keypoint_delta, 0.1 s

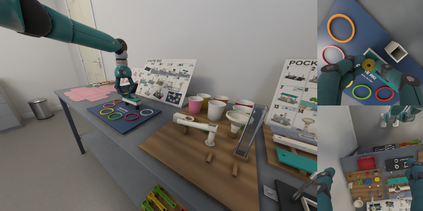R 358 -101 -207, 0 100 0, -70 0 72, 126, tips 0 -75 146, 12 74 147, -12 74 147. L -190 183 590, 0 100 0, 100 0 1, 15, tips 0 16 145, 12 -16 147, -12 -16 146. Base. Head 46 24. Camera 269, 0 41 91, 100 0 0

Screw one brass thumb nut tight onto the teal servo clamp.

R500500500i500500500m500500500 L499499499484500490518500510t500489496i500508498m500508497 B500500500
